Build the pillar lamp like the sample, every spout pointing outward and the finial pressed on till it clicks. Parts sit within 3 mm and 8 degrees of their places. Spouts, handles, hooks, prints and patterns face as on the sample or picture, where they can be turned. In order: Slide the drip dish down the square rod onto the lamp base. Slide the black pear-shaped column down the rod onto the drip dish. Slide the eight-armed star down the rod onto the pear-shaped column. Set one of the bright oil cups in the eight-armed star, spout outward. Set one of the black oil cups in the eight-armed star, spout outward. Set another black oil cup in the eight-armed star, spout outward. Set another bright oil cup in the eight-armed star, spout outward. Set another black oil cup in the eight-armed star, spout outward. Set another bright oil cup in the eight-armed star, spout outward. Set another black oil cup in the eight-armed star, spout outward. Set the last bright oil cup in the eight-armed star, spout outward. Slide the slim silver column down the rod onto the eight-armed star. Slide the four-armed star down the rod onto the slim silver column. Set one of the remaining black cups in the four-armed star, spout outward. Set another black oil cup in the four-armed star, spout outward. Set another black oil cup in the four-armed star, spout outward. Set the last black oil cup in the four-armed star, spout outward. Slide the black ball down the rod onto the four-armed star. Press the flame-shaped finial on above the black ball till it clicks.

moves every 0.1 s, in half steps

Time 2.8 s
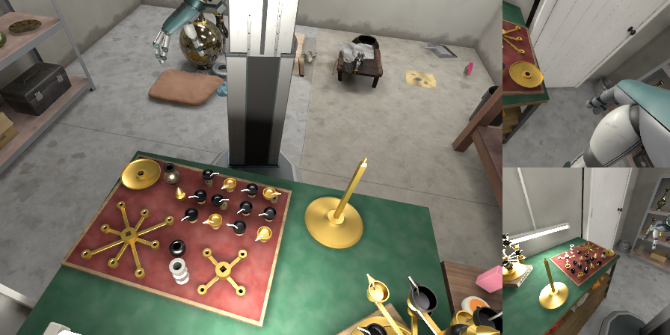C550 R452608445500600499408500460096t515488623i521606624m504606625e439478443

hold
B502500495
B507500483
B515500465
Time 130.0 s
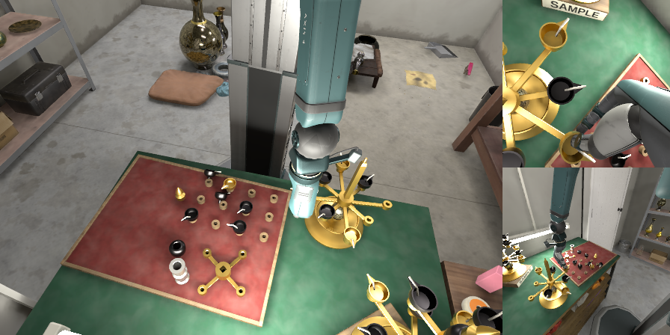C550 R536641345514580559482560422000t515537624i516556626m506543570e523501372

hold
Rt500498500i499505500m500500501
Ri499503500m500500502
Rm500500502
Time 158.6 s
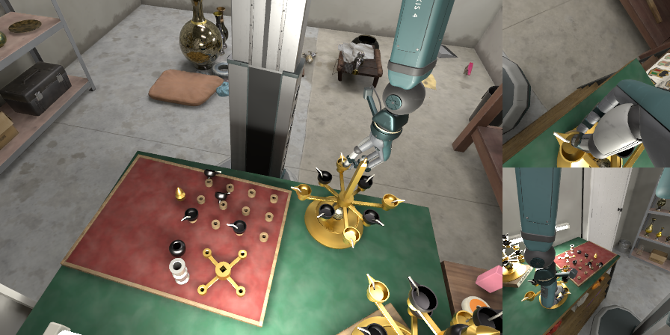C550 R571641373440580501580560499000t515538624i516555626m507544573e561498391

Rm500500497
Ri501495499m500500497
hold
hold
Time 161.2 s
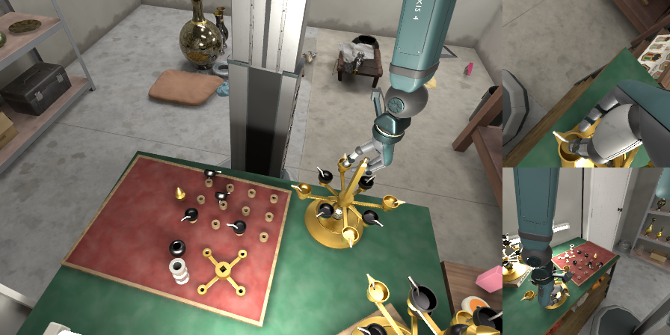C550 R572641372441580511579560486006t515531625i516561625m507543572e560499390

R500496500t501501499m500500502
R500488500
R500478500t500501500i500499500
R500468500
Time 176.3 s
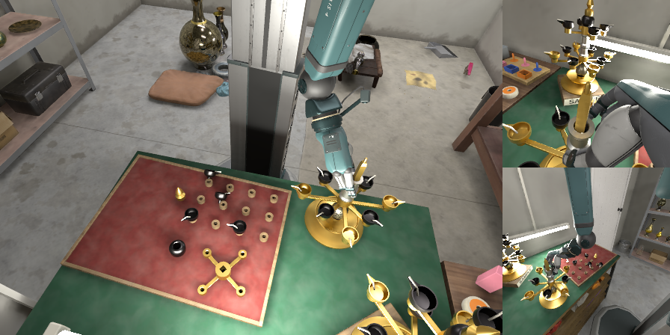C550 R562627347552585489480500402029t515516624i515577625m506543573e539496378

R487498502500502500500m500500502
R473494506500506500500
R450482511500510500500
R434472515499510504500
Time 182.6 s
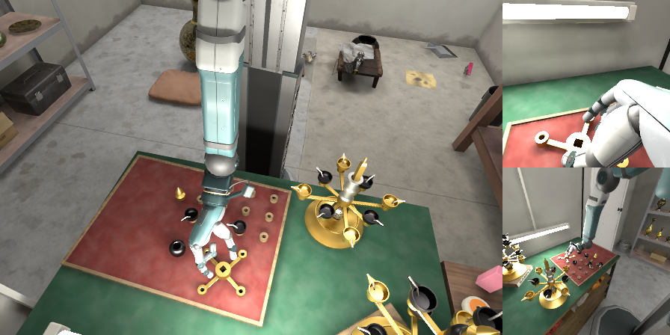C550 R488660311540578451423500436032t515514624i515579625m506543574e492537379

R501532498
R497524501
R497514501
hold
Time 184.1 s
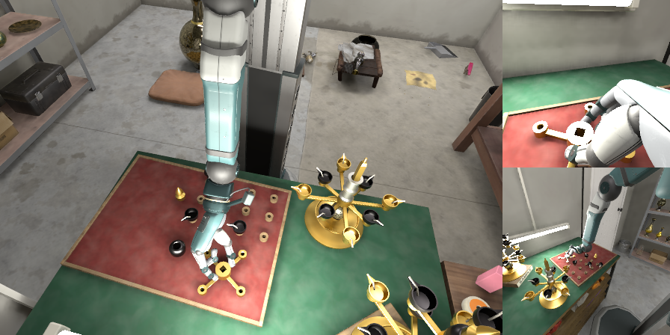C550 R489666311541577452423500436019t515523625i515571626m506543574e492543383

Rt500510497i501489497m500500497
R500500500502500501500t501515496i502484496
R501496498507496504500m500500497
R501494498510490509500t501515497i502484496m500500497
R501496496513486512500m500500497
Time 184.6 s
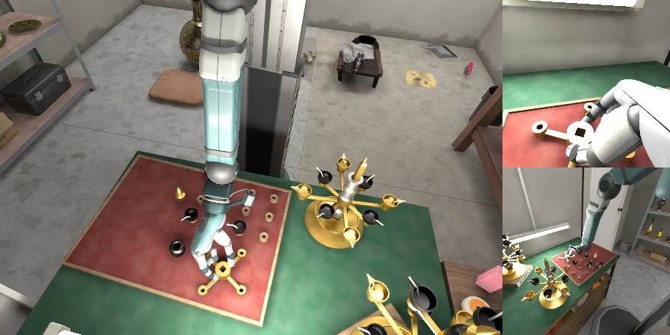C550 R489666311540580456425500433018t515524624i515569625m506543570e492541382

R501498498513486512500m500500497
R501498498510490509500
Ri502485496m500500497
hold
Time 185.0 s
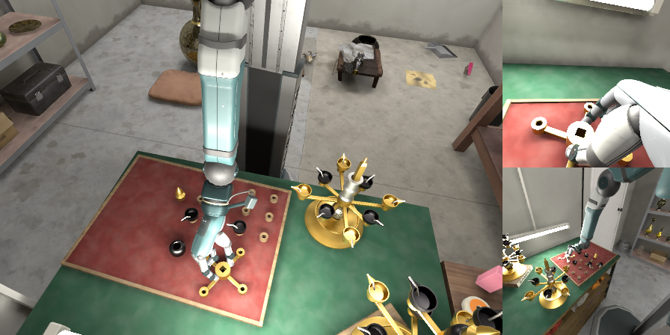C550 R489666311537586464430500428018t515523624i515569625m506543567e492539381

Rm500500497
Rt501512497i502489497
Rt500504499i500496499m500500501
Rt500499500i500501500
Rt500497500i500503500
Rt500495500i500505500
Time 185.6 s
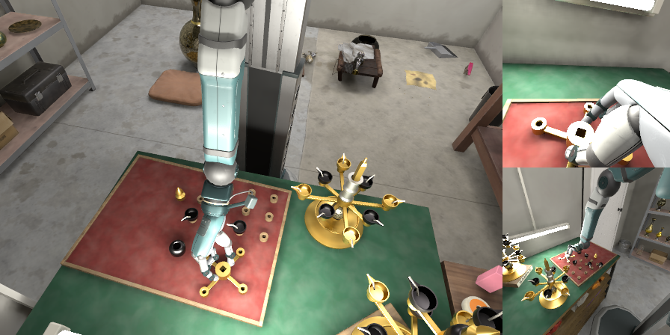C550 R489666311537586464430500428020t515522624i515570625m506543566e492539381

Rt500495500i500505500m500500504
Rt500497500m500500506
Rm500500506
hold
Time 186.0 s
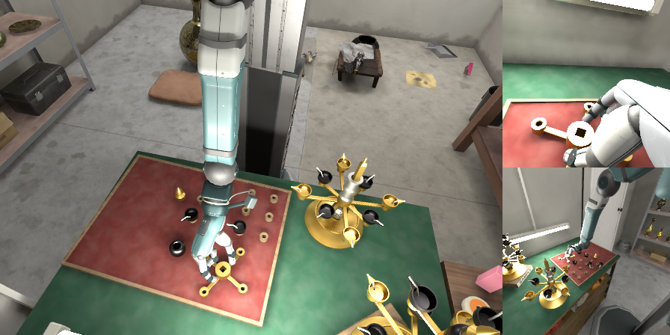C550 R489666311537586464430500428027t515518624i515576625m506543572e492539381

Rm500500502
hold
hold
Rt500505500i500495500
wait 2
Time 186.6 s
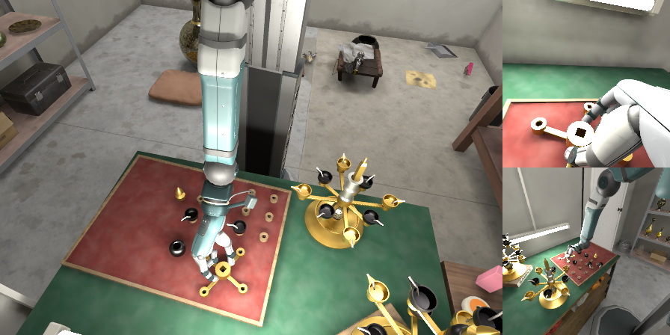C550 R489666311537586464430500428021t515521624i515572625m506543574e492539381

Rt500504500i500495500
Rt500501500
Rt500499500i500498500
Rt500507499i501493499
Rt501515497i502486497m500500497
Rt502522494i503480494
Rm500500497
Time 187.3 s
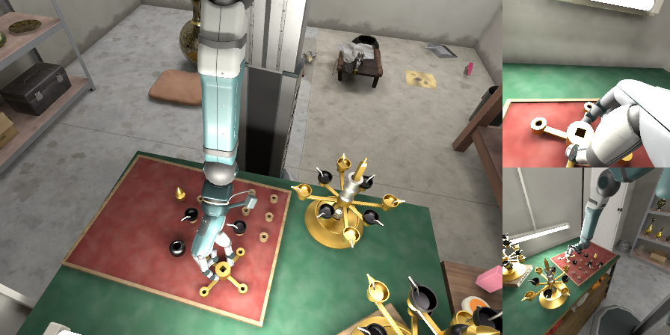C550 R489666311537586464430500428017t515524624i515568625m506543570e492539381

Rt502521494i503479493m500500497
Ri503479494m500500497
R500496500m500500497
R500488500m500500497
R501474498
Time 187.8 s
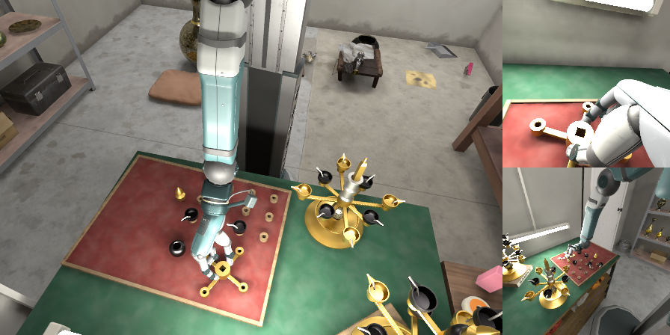C550 R488665311537586464430500429017t515524624i516569626m506543566e492538380

R501458498m500500497
R500444500
R500436500
R500442500m500501499
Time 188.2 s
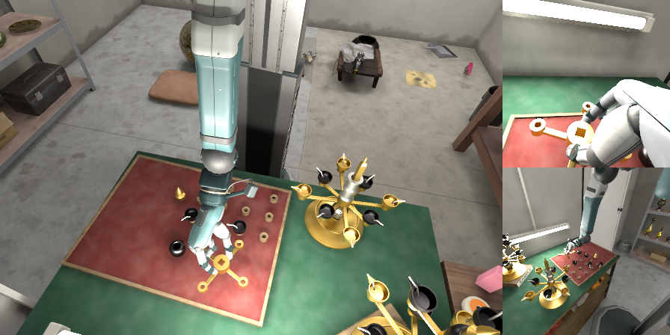C550 R488654311537586464430500429017t515524624i516569626m506543564e491527376

R503458499
R502476501
hold
hold
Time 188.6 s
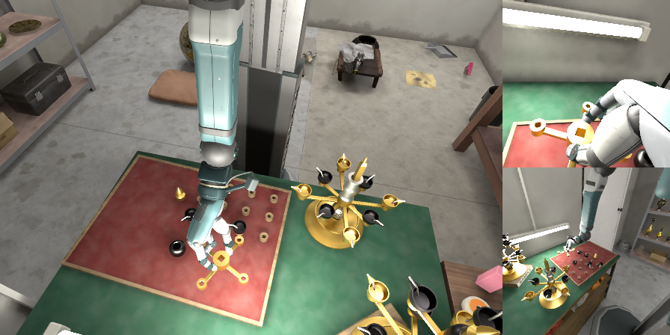C550 R488650311537586464430500428017t515524624i516569626m506544564e491521374

hold
R508486502500498500500
R517472505500496500500
R536454512500494500500
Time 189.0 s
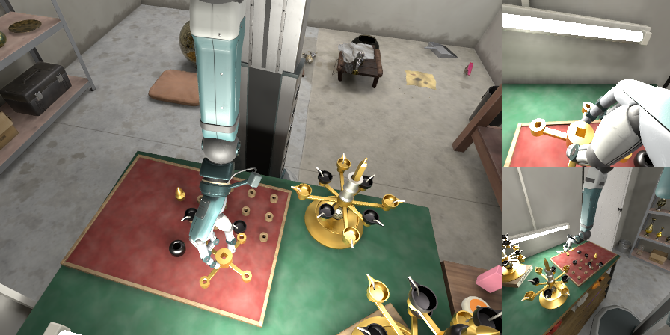C550 R491646311537586465431500427017t515524624i516569626m506544564e492518373

R555442520500490500500
R568432524500486500500
R575430528500486500500
R579430529501484498500t504521494m500501499
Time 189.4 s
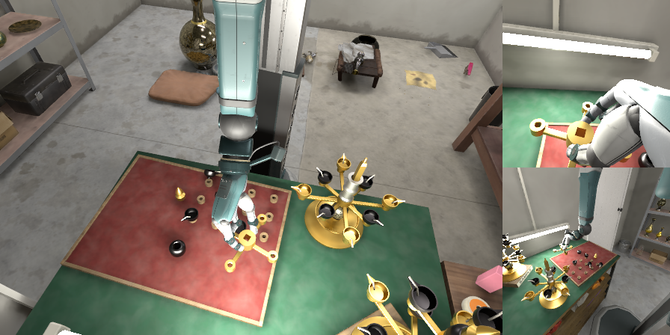C550 R502635316540586467437500422017t515524624i516569626m506544564e498504371

R580432532501484498500
R582432532500484500500
R581434534500482500500
R581434534500482500500
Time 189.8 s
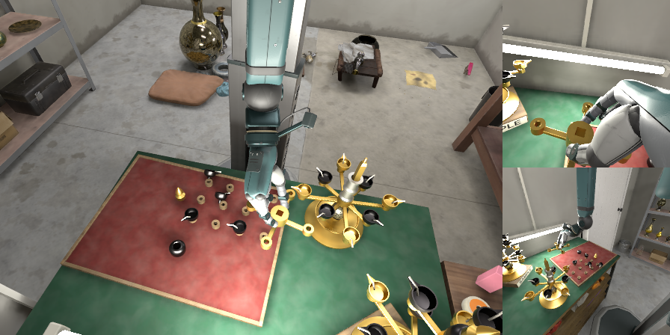C550 R520620324543586473448500415018t515524624i516569626m506545563e508490371

R581436536501482498500
R582436539501482498500
R583438541501482498500
R583440541500480500500
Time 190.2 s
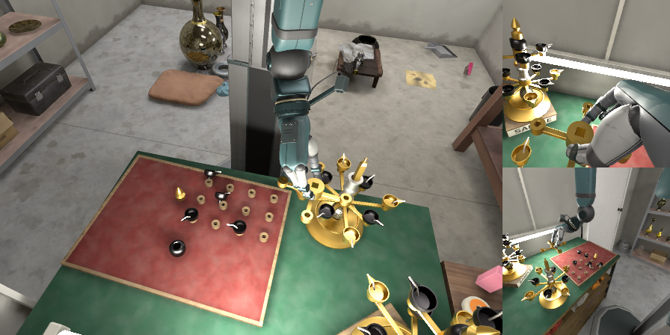C550 R536607332547586479459500409018t515524624i516569626m506545563e518477375

R583442543500480500500
R583444543500480500500
R584450546501480498500
R583464550500478500500
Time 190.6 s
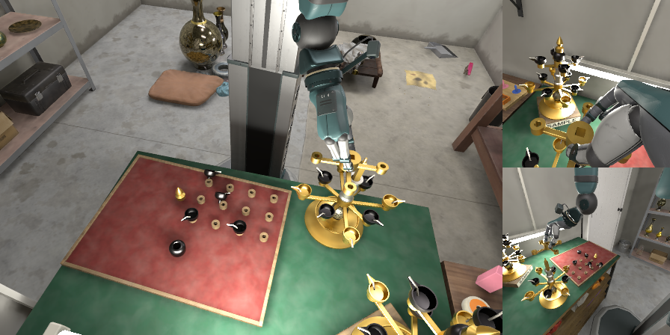C550 R552597341550586486472500404018t516524624i516569626m506545563e528466381

R579482548500478500500
R557502533500486500500
R532514519501492498500
R512514508
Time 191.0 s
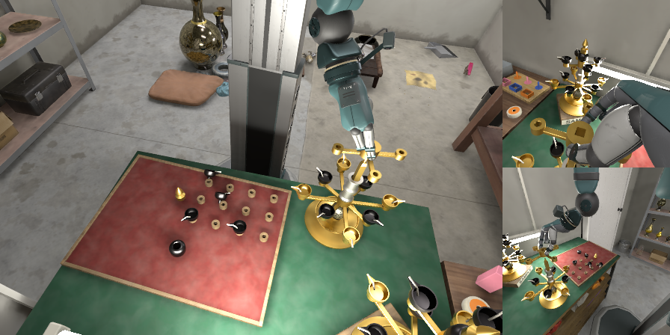C550 R562598347550586490481500402018t516524624i516569626m506545563e536466384

hold
hold
hold
R499504502501502498500
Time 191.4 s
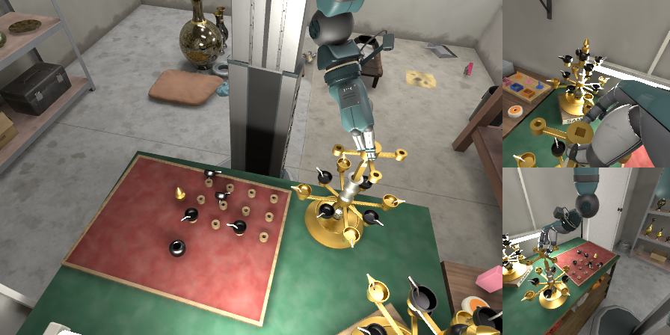C550 R562598347551586490481500402018t516524624i516569626m506545563e537467384

R497512501499504496500
R497518501499504496500
R499516502
R499516502
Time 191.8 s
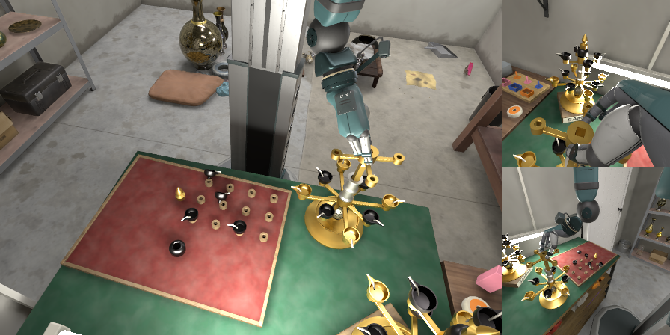C550 R562602347553584489479500402018t516524624i516569626m506545563e537470383

R499516502
R498516499
R498516499
R500516500
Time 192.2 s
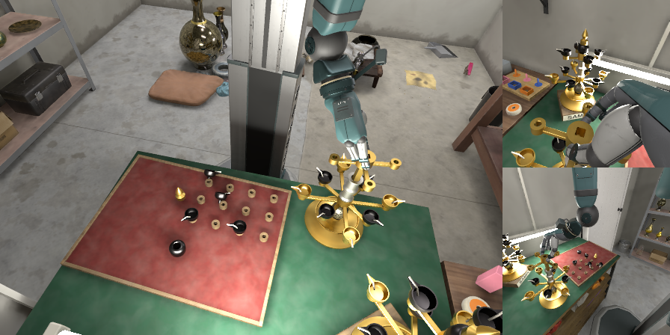C550 R562605347552584489479500402018t516524624i516569626m506545563e538474381

R499514502
R499508502
hold
hold
hold
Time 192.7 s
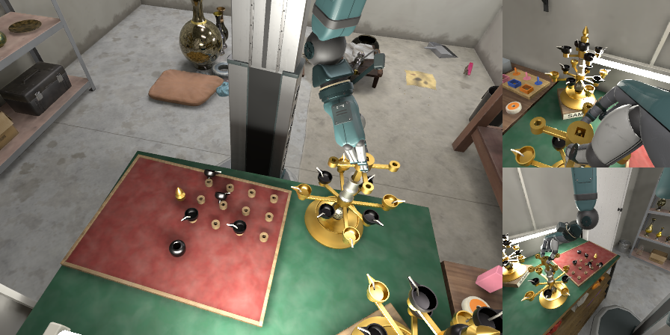C550 R562607347553584489479500402018t516524624i516569626m506545563e538476381

Rt503520495i502479493
R498500499
R497510501499502497500
R497524501
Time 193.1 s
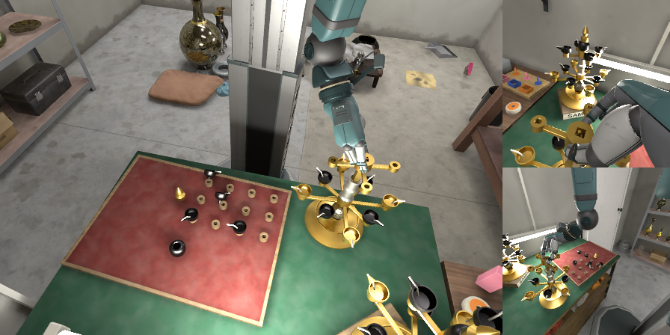C550 R562608347553584488479500402018t517523624i515568625m506545563e538477380

R497538501
R497548501501502498500
R497544501
R497526501
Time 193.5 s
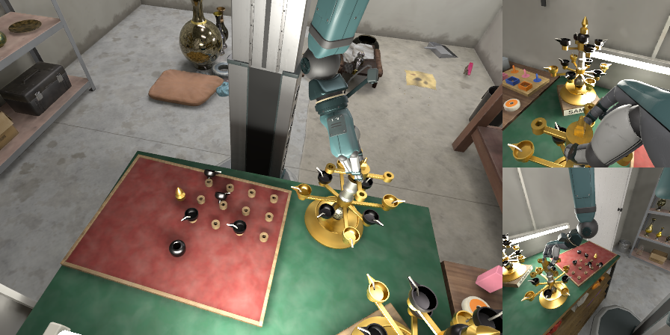C550 R562616347554583488478500402018t517523624i515568625m506545563e539486379

R497512501
R497504501t501522494
hold
hold
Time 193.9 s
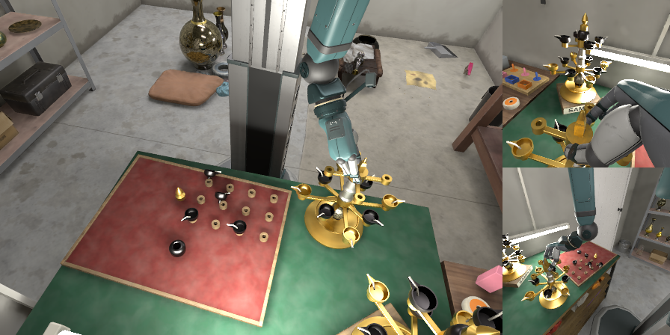C550 R562617347554583488478500402018t517523624i515568625m506545563e539487378

R497498501501498504500
R500498500502494507500
R503496499503492509500
R503496499501492509500
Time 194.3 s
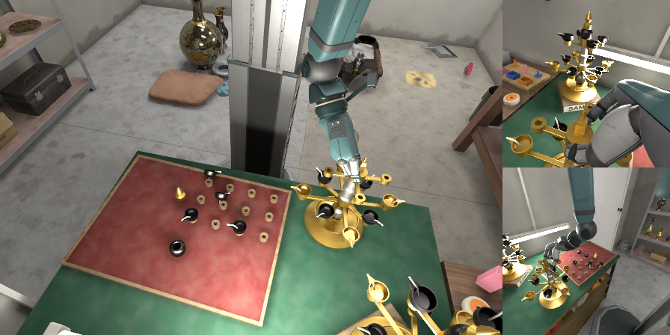C550 R562617347551586490481500402018t516523624i515568625m506545563e539486379

hold
hold
R500498500t500517496i502485496
Rt500506499i501495499
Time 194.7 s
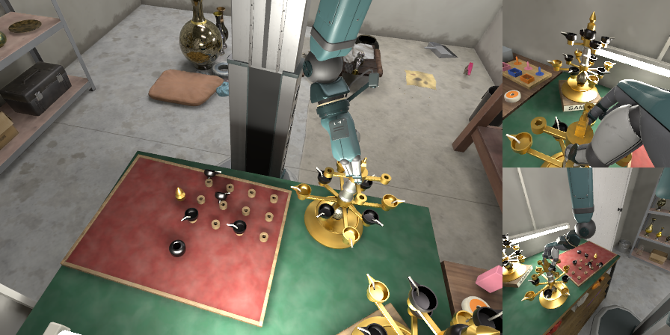C550 R562617347549587491483500401018t516523624i515568625m506545563e539485379

Rt500499500i500501500
Rt501497500i500503500
Rt501495500i500505500
R499500502t500491500i500510500m500499505
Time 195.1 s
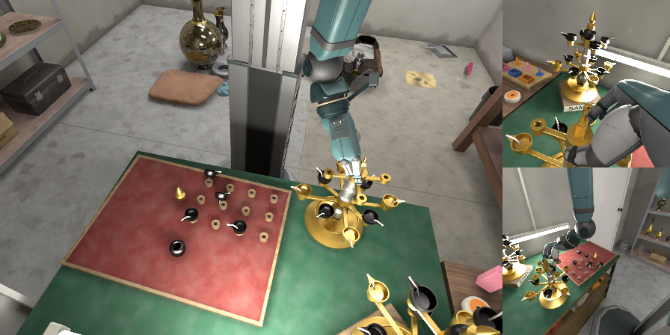C550 R562617347549587491483500401022t516520625i515570625m506545563e539485379

Rt499493500m500498507
Rt499496500m500499508
Ri501501500m500500506
Rt500501500m500500505
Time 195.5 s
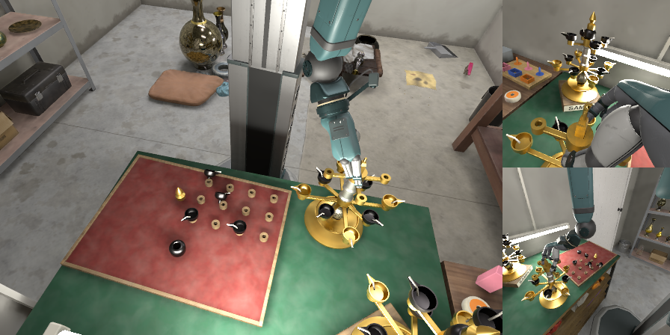C550 R562617347549587491483500401033t515513625i515579625m506543571e539485379

R500498500
R500490500
R497478501
R484464503502502501500
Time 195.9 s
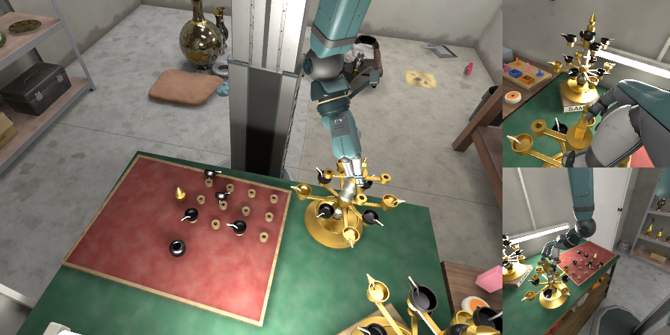C550 R562615347549587491483500401032t516514625i515579625m506543574e539483379

R467458506502506501500
R449462509500510500500
R442470511500512500500
R451480510500510500500
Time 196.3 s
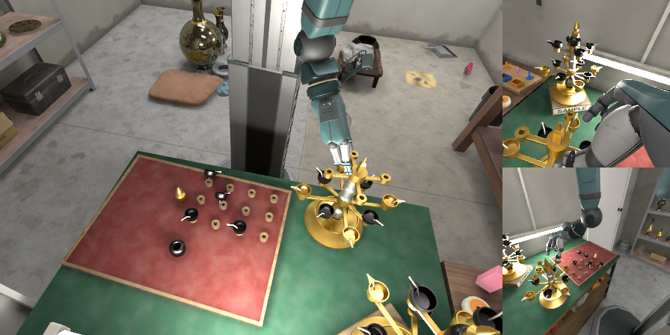C550 R553608349548587489477500403032t516514625i515579625m506543574e533476379

R467488506500508500500
R482494503
hold
hold
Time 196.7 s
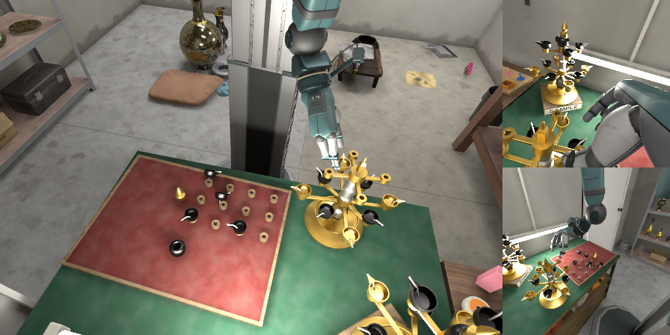C550 R549606350548587487473500404032t516514625i515579625m506543574e530474379

hold
R487502500499498504500t500512500i500488500
R472504504495496509500
R446518510492492518500t500512500i500488500
R424536516490490526500t500508500i500493500
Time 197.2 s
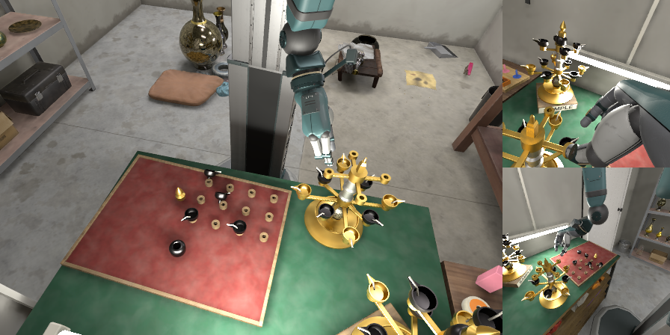C550 R543607351542589485476495403015t516525625i515568625m506543574e527476377

R405554520489488534500t500505499i500494499m500500499
R398564524488488538500t499503500i500496500m500500501
R397572528489486541500t500502499i500497499m500501500
R399578529491488541500t500509497i501491497m500500498
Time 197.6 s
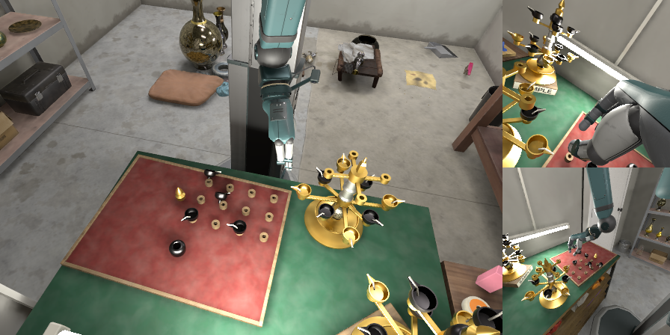C550 R525618354523595481486484402008t515530624i516563625m506543574e515490372

R400584531493488542500t500502499i500498499m499500500
R404586532495490541500t500508498i501493498m500500498
R407588533497490541500t501512496i502489496m500500497
R412590533498492539500t502515495i503486495
